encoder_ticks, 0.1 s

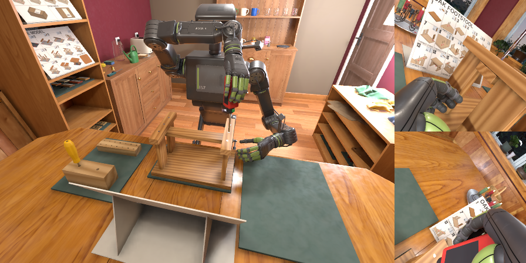R joints 127 -2 -89 88 85 -80 65, 422 143 1128, 15 -10 -98, 90 43 9, 35, tips 4 20 123, 21 68 125, 4 72 126, -13 77 121, -28 67 109. L joints -11 23 19 116 98 -67 12, 373 192 879, -5 -96 -28, -99 8 -11, 75, tips 15 -2 124, 21 -92 125, 4 -91 125, -13 -92 122, -28 -94 108. Torso joints 349. Base. Camera 1055 164 1397, -81 -20 -56, -24 97 0
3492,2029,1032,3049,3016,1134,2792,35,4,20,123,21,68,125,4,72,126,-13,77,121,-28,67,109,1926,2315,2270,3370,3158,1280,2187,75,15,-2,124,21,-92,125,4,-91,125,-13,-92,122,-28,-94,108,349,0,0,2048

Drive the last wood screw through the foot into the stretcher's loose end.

3479,2026,1021,3057,3016,1137,2806,20,16,52,115,21,55,121,4,62,123,-12,73,121,-28,67,109,1928,2315,2269,3369,3158,1280,2188,75,15,-2,124,21,-92,125,4,-91,126,-12,-91,122,-28,-94,108,348,0,0,2048
